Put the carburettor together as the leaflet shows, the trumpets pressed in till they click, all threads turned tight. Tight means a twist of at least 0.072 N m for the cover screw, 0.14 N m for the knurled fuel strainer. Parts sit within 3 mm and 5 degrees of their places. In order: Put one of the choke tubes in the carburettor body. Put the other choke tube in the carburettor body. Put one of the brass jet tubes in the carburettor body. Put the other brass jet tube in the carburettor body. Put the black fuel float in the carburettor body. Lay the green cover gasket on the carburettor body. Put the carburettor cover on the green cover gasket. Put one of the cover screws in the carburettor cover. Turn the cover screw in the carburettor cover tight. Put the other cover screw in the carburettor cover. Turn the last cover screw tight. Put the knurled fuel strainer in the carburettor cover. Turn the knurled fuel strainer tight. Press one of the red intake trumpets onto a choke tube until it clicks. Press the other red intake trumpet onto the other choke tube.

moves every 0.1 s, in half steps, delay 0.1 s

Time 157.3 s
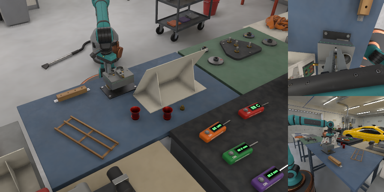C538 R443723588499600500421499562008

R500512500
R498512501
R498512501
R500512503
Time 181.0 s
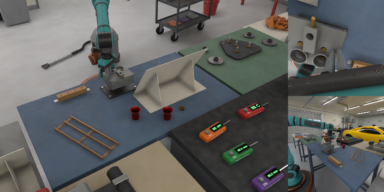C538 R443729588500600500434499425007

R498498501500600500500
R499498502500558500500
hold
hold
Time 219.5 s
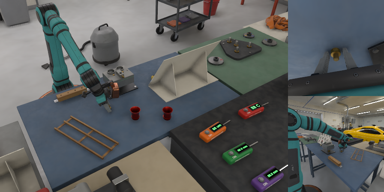C538 R446757548542590509480499598038

R502492500513500433500
R498496500510502443500
R498496498507502455500
R498496500504500470500
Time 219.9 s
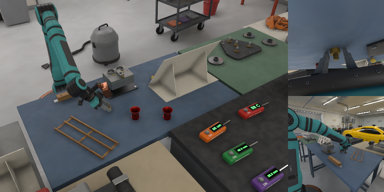C538 R446756548571569514480500598038

R500498500503500486462
R500498502
hold
hold
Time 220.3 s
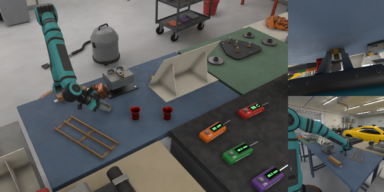C538 R446756548577562515481500598025

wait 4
R499500504
hold
hold
R500494502499498504500
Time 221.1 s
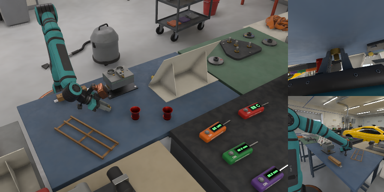C538 R446756548577562515481500598024

R500490502498498510500
R501486504493498533500
R501484504488498559500
R502486502483500580500
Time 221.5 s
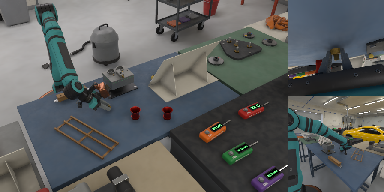C538 R446755549566574515479499598024

R498490500480500592500
R498494498479500598500
R497496497476500601500
R497500497476500603500
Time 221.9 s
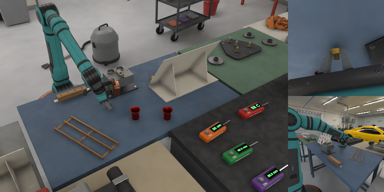C538 R446754549517598505479499598024

R497500497476500605500
R496502499477502599500
R496502499481502592500
R496504501485500574500
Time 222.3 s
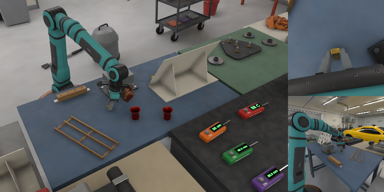C538 R446755548461592492480500598024

R496504501489500553500
R495506503494500531500
R495504503
R497502504
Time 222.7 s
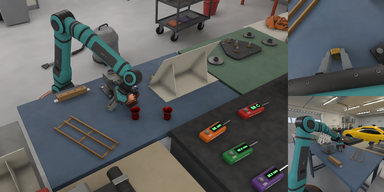C538 R445756548440579488480500598024

hold
hold
R500502502502500500510
hold
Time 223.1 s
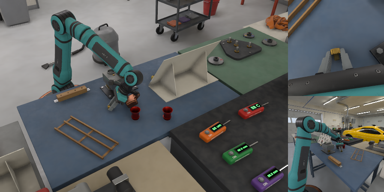C538 R445756548440579488480500598035

hold
hold
R498498502502500488500
R498498502508500461500
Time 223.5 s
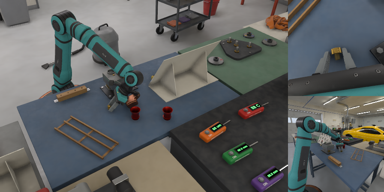C538 R446757548440579489480499598034

R498496502514500431500
R498496502519500404500
R498494502522500390500
R498492502521500386500
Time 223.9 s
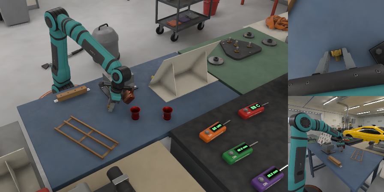C538 R445757548482598498480498598034

R498492502521502390500
R498494500520502394500
R496494499520502398500
R497496497516502403500
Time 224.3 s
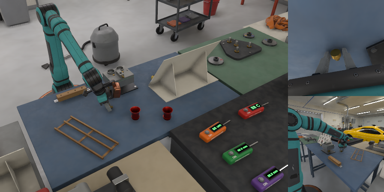C538 R446757549542590511479498598034

R497494497515502409500
R497496497511502431500
R498496498507502459500
hold
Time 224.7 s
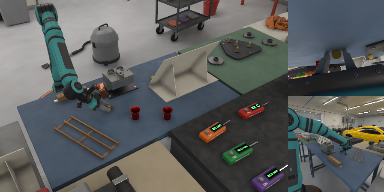C538 R445756548576563516480500598034

hold
hold
R498498502500500500466
hold
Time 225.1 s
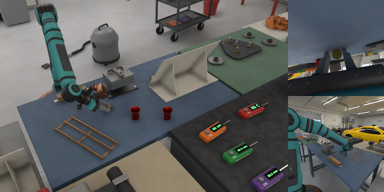C538 R445756548577561516480500598031

hold
hold
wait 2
R499462504498498512500
R502426511495496525500
